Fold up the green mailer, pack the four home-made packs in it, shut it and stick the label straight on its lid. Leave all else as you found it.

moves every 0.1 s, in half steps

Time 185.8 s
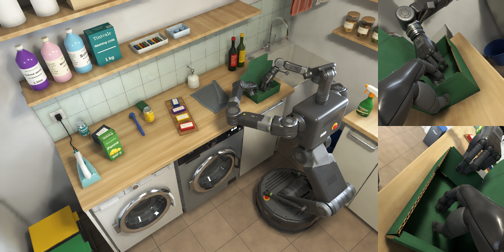C546 R625846675496600506418500443024t515527624i524566625m506567625r490540566l478539560e714812660 L596836652518595524422529444017t516471623i523439624m506438623r490458560l478460554e547797555

Ri501513502 Lt502479493i499507498m500506498
L506498502t502478493i499508498m500507498l500500499
Lt502477492r500499499
Lt502476492i499507498m499507498
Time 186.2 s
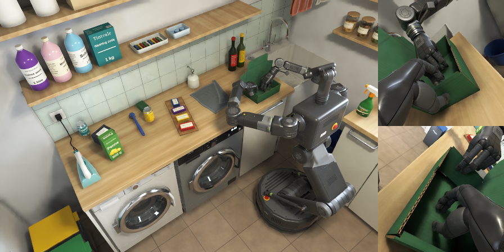C546 R625846675496600506418500443024t515527624i524566625m506567625r490540566l478539560e715812660 L595836652518595524422529444015t516470623i523440624m506440623r490458559l478460553e547797555

Lt502475491i499508497m499507497l501499499
Lt502474490r500500499
Ri502514502 Lt502473490i499509497m500508496
L506502502503504497500t503472489r500500499
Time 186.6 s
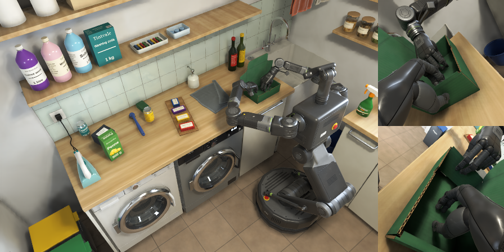C546 R625846675496600506418500443024t515527624i524566625m506567625r490540566l478539560e715812660 L595836652518595524422529444014t516469623i523441624m506440623r490458558l479459552e547797555

L502508501507508494500i498510497m500509496
L500516500506508492500t503471488i498510496r500499499l500500499
L502522501502506494500t502471487i498512495m499510495
L504528502i498513495m499512495r499500499
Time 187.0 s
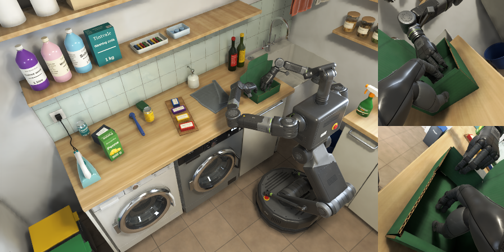C546 R626846675496600506417500443025t515527624i523567625m506567625r490540566l478539560e715812660 L595836652523594526421534448011t516466622i523439624m506439623r490457557l479459551e547801554

L506532502499502502500t502472488m499512495
L505534504494500508500r500500499
L507534505487500514500
L508534506482498523500e511466529
